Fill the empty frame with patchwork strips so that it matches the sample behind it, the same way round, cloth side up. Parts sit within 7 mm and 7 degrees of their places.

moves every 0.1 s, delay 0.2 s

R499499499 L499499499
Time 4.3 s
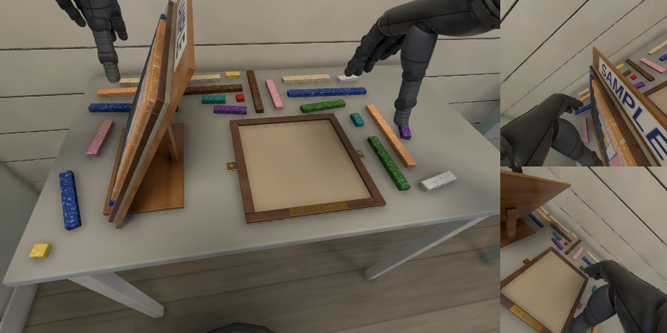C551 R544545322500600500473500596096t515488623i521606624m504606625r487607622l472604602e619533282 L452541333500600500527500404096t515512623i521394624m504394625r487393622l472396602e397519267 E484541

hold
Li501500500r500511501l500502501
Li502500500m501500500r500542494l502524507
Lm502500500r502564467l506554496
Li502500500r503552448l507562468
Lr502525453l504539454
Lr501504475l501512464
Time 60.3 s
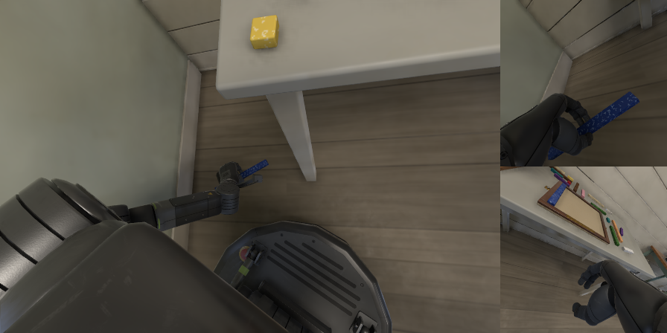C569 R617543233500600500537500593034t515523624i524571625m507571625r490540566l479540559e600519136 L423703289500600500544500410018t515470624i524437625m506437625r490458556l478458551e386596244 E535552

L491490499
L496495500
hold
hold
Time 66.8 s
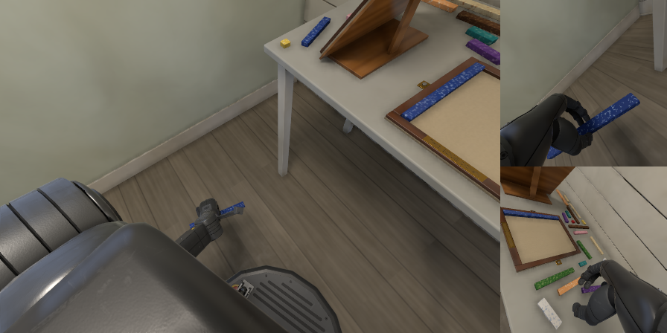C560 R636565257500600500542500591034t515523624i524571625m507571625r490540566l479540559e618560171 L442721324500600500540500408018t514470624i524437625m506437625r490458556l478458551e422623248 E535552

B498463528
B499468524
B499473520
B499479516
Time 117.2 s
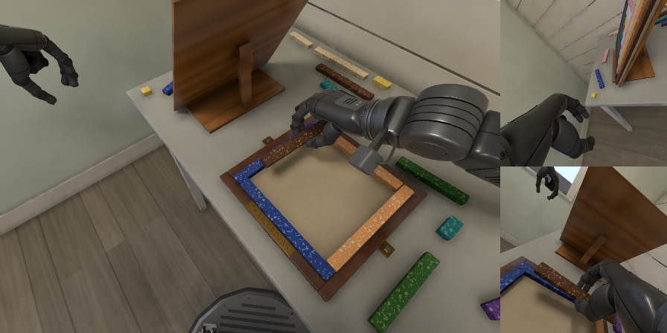C557 R520590324474594522443466575018t515531624i523564625m506564625r490542556l478542551e618571264 L408570340500600501472501404035t515478625i524428626m506428626r490460566l479462559e364553255 E506547

hold
hold
R501499499
R501500499
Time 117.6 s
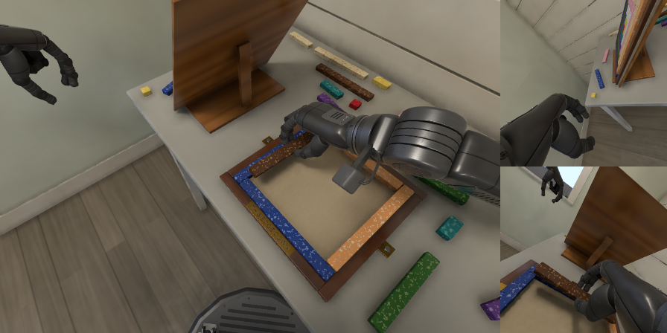C557 R518593322472594522443466575018t515531624i523564625m506564625r490542556l478542551e617572264 L408570340500600501472501404035t515478625i524428626m506428626r490460566l479462559e364553255 E506547

R501506499
R502512499501501499500
R502514499
R501511499
R502507501
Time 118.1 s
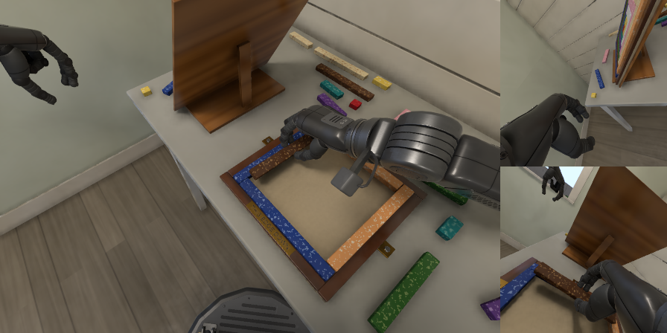C557 R518596322473594523443466575018t515531624i523564625m506564625r490542556l478542551e617575263 L408570340500600501472501404035t515478625i524428626m506428626r490460566l479462559e364553255 E506547

R504504501
R503503500501500499500 L501499499
R501503499503500497500t501509498m500495497r500501500
R500504499504500495500
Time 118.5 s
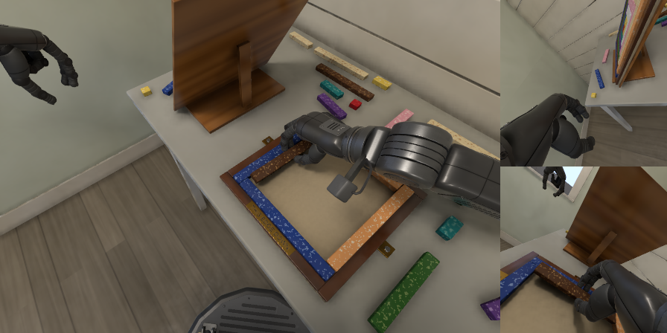C557 R519599323473594523443466575018t515531624i523564625m506564625r490542556l478542551e617576262 L408570340500600501472501404035t515478625i524428626m506428626r490460566l479462559e364553255 E506547

R499504498503500496500
R500502498502500498500
R500500499501500499500
R501499499
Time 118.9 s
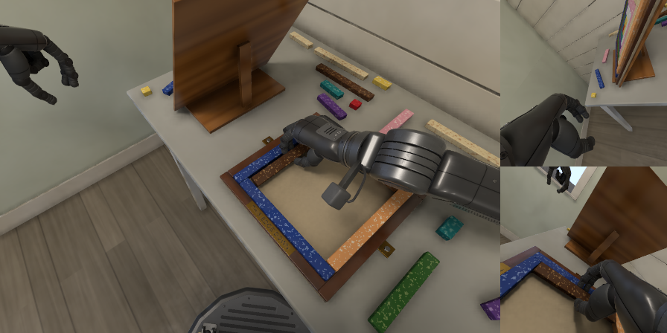C557 R519601323478594527441466573018t515530624i523564625m506564624r490543556l478542551e616577262 L408570340500600501472501404035t515478625i524428626m506428626r490460566l479462559e364553255 E506547

hold
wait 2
R501498499t500505499i500498499m500498499
Rt500501500i500499500m500499500
R500497499t500499500i500501500m500501500
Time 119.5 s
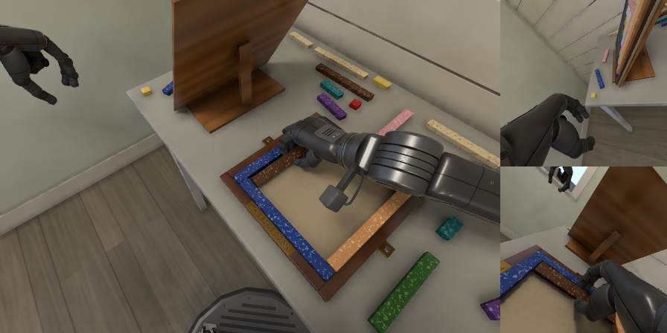C557 R519601323479594527441466573018t515530624i523564625m506564624r490543556l478542551e616577263 L408570340500600501472501404035t515478625i524428626m506428626r490460566l479462559e364553255 E506547

R500497500t500498500i500502500m500502500
R498497502t500498500i500503500m500503500e499497505
R497498504t500498500i500503500m500503500
R495499505t500495500i500505500m500505500r500498503l500498503
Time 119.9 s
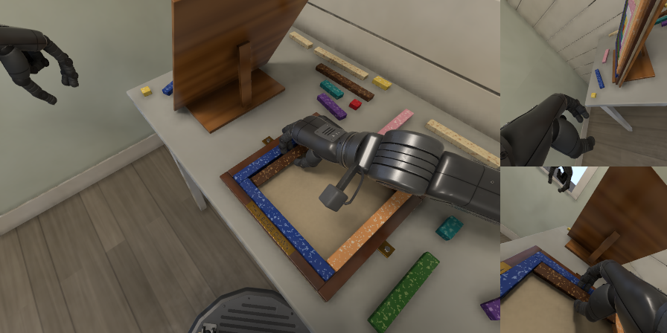C557 R518601323479594527441466573022t515528624i523565625m506565624r490543556l478542551e616576264 L408570340500600501472501404035t515478625i524428626m506428626r490460566l479462559e364553255 E506547

R496499505r500497504l500499503
R498499503t500496500i500503500m500503501r500498506l501498506
Rl501499503
R501499498t500499500
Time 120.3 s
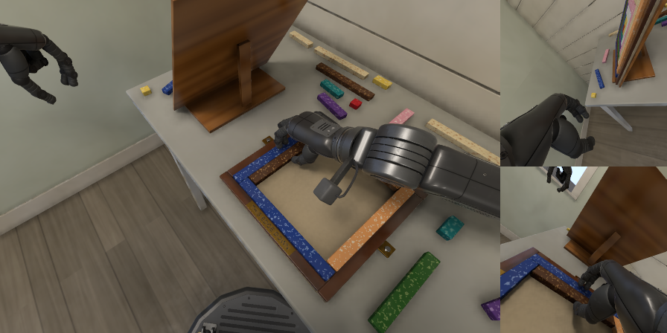C557 R516600325479594527441466573032t515523624i523570625m506570625r490541559l478541553e614576266 L408569340500600501472501404035t515478625i524428626m506428626r490460566l479462559e364553255 E506547

R502496497r500500502l500500502
R503488497r500500502
R504480499500501500500t500501500r500500502
R510475504499507499500r500500502l500500502
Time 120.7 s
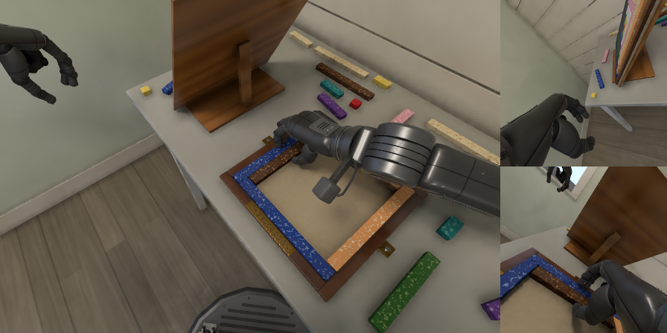C557 R517599325479594527441466573034t515522624i523571625m506571626r490540563l478540557e614575266 L408570340500600501472501404035t515478625i524428626m506428626r490460566l479462559e364553255 E506547

R518475511497515498500r500500502
R527483517494522497500
R533493522493527497500l501499501
R537498524493530497500e494492510
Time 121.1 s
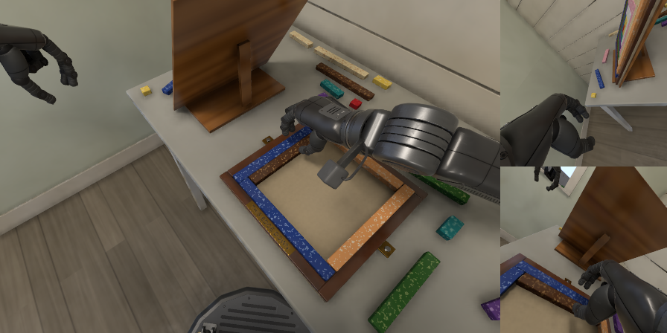C557 R522590328484595527451469582033t515523624i523571625m506571626r490540566l478540559e614571269 L408569340500600501472501404035t515478625i524428626m506428626r490460566l479462559e364553255 E506547

R537499524492530498500e493492511
R538499525492531499500e491492512
R537501525492530499500
R537500525492530500500
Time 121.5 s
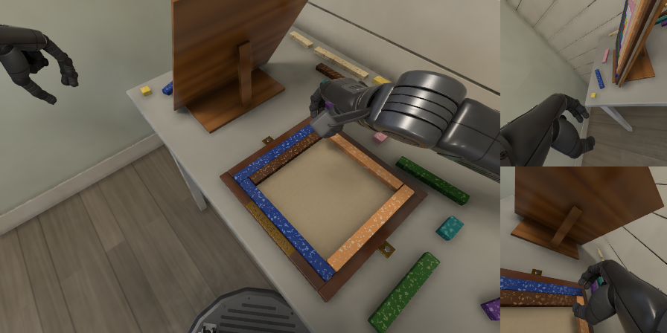C557 R537590338497598519488481597033t515523624i523571625m506571626r490540566l479539560e611568273 L408570340500600501472501404035t515478625i524428626m506428626r490460566l479462559e364553255 E506547

R538500525492531501500
R539499525493531502500
R539500525493530503500
R538500527493530503500
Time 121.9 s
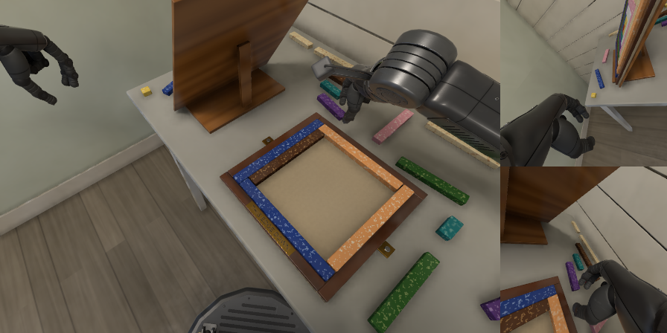C557 R553591348502600508531492595033t515523624i523571625m506571626r490540566l479539560e607566278 L408570340500600501472501404035t515478625i524428626m506428626r490460566l479462559e364553255 E506547

R535500531493529504500e482490518
R524499542495525504500e471487525
R511500551497520503500e458485531
R494499552499511501500e450484531
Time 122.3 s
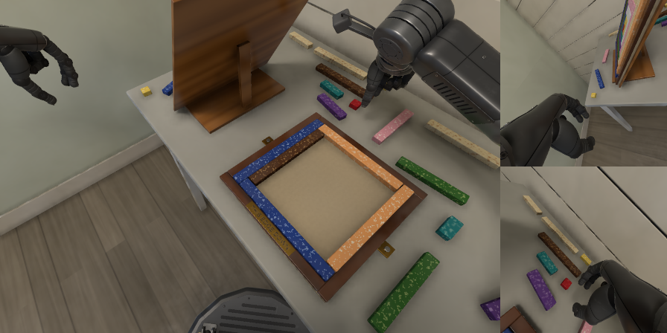C557 R567591360497600497567504574033t515523624i523571625m506571626r490540566l479539560e599563285 L408570339500600501472501404035t515478625i524428626m506428626r490460566l479462559e364553254 E506547

R485499547500504500500e448483527
R483498539
R487498531
R492499521
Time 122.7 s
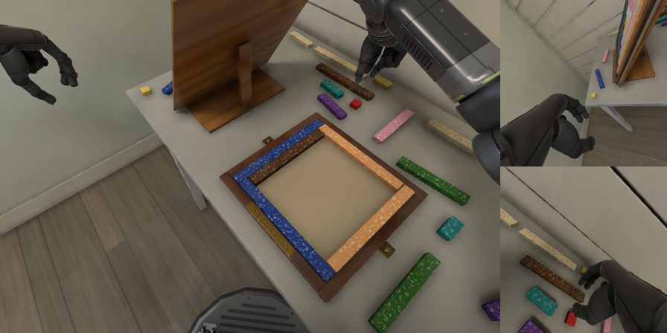C557 R565591380494600494577508563033t515523624i523571625m506571626r490540566l479539560e578556296 L408570339500600501472501404035t515478625i524428626m506428626r490460566l479462559e364553254 E506547

R495499513
R497499506
hold
R500499499501500500500
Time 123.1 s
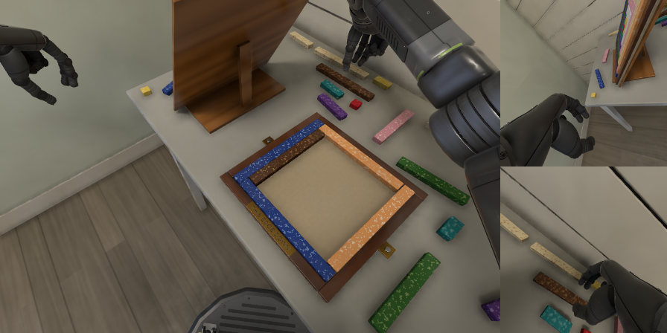C557 R561591388494600495577508564033t515523624i523571625m506571626r490540566l479539560e569552299 L408570339500600501472501404035t515478625i524428626m506428626r490460566l479462559e364553254 E506547

hold
hold
R501506499t500501500m500499500
R501514499t500505499i500498500m500497499r500500499l500500499
